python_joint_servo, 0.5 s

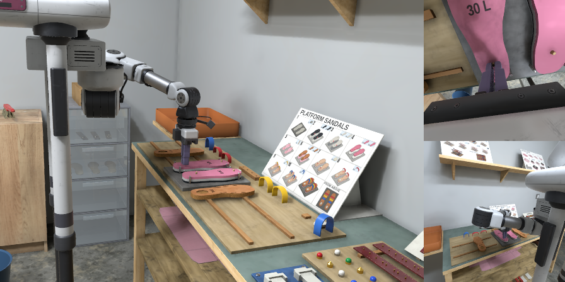R joints -81 103 95 143 86 77 -61, 532 52 58, 0 0 -100, 0 -100 0, 5. Torso joints 653. Base. Camera 50 -1341 508, 37 90 -25, 93 -37 6
arm.servo_j([-1.407, 1.802, 1.655, 2.490, 1.495, 1.341, -1.069])
arm.gripper.move(0.005)
torso.move(0.653)
base.move(0.000, 0.000, 0.000)

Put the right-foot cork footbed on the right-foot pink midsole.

arm.servo_j([-1.431, 1.821, 1.602, 2.487, 1.440, 1.359, -1.042])
arm.gripper.move(0.015)
